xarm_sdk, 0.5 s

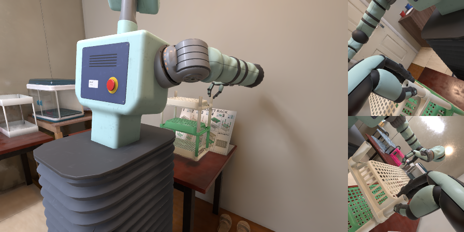R 552 -127 995, -18 36 -91, -37 84 40, 10, tips 14 26 104, 21 49 105, 6 48 105. L 408 122 1001, -7 -9 -99, 37 92 -11, 8, tips 12 -28 104, 20 -47 105, 4 -50 105. Base. Camera -375 -476 1109, 81 53 -24, 55 -83 2
right.set_servo_cartesian([551.6, -127.4, 995.1, 156.2, -1.1, -155.8])
right.set_gripper_position(108)
right.move_thumb(13.9, 25.7, 104.2)
right.move_index(20.9, 48.7, 105.1)
right.move_middle(6.0, 48.4, 105.2)
left.set_servo_cartesian([408.1, 122.0, 1001.4, -173.9, -1.9, 158.2])
left.set_gripper_position(86)
left.move_thumb(12.5, -28.1, 104.2)
left.move_index(20.1, -47.4, 104.9)
left.move_middle(4.1, -50.3, 105.3)
base.move(0.0, 0.0, 0.0)

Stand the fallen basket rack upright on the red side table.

right.set_servo_cartesian([554.2, -131.0, 959.5, 156.1, -1.2, -155.9])
right.set_gripper_position(0)
right.move_thumb(16.2, 46.8, 96.2)
right.move_index(17.2, 34.3, 98.9)
right.move_middle(5.1, 39.4, 100.4)
left.set_servo_cartesian([410.4, 117.7, 967.1, -173.9, -1.8, 158.2])
left.set_gripper_position(0)
left.move_thumb(15.3, -51.0, 95.0)
left.move_index(18.0, -37.0, 100.1)
left.move_middle(4.3, -37.5, 98.7)
